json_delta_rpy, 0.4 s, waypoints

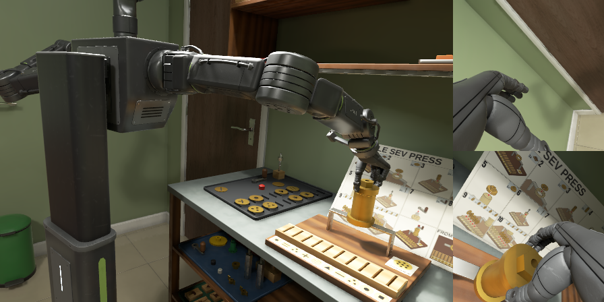R 389 -603 1031, -2 1 -100, 91 -41 -2, 58, tips 13 4 104, 20 75 105, 6 75 105, -8 34 49, -18 33 44. L 293 608 1241, 31 14 -94, -85 -40 -34, 81, tips 13 10 103, 18 -89 104, 3 -90 105, -11 -90 102, -24 -88 86. Base. Camera -476 -766 1304, 78 58 -24, 61 -79 6

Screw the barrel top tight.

{"right": {"position": {"x": 0.9, "y": -1.7, "z": -0.4}, "rotation": {"roll": -0.3, "pitch": -1.0, "yaw": -40.6}, "grip": 0.54, "thumb": {"thumb_x": 2.1, "thumb_y": 15.6, "thumb_z": -0.9}, "index": {"index_x": -1.1, "index_y": -10.4, "index_z": 0.0}, "middle": {"middle_x": -0.1, "middle_y": -9.6, "middle_z": -0.7}, "ring": {"ring_x": -0.8, "ring_y": 0.7, "ring_z": -1.0}, "little": {"little_x": -0.2, "little_y": 1.7, "little_z": -1.8}}, "left": {"position": {"x": 0.1, "y": 0.1, "z": 0.1}}, "base": {"forward": -0.1, "left": -0.2, "turn_left": 0.0}}
